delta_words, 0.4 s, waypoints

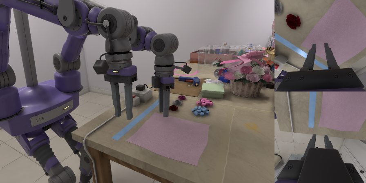R -47 221 423, 1 100 -1, 88 -1 -48, 28. L 87 282 548, 0 100 0, 26 -1 -97, 28. Camera 1068, -1 34 94, 100 4 0

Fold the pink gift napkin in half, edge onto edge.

R right 9 down 51 away 17 ccw 36 L left 18 up 4 away 57 tipnear 1
